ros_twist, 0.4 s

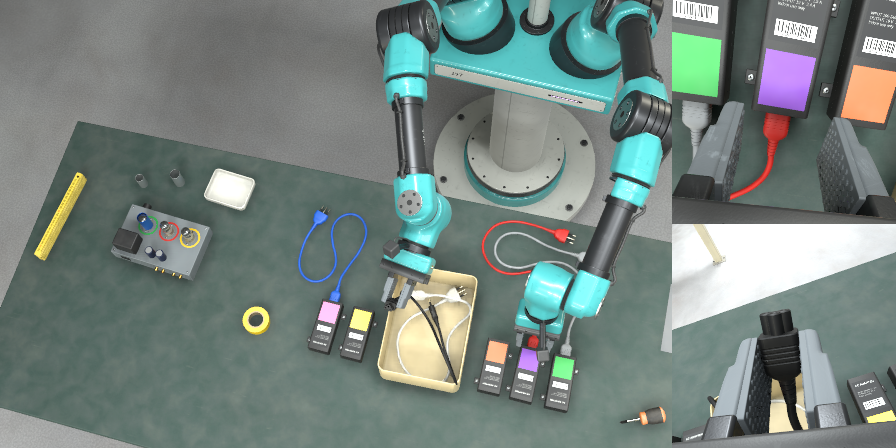R 892 -86 287, 94 -9 -32, -11 -99 -6, 22. L 836 201 93, 34 3 -94, 6 -100 -1, 50. Camera 1394 164 2053, -33 -22 -92, -32 94 -11

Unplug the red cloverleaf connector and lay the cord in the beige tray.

right_twist: {linear: {x: 0.052, y: 0.020, z: -0.221}, angular: {x: -0.32, y: 0.54, z: 0.29}}
right_gripper: {position: 0.000}
left_twist: {linear: {x: 0.000, y: 0.000, z: 0.000}, angular: {x: 0.00, y: 0.00, z: 0.00}}
left_gripper: {position: 0.050}
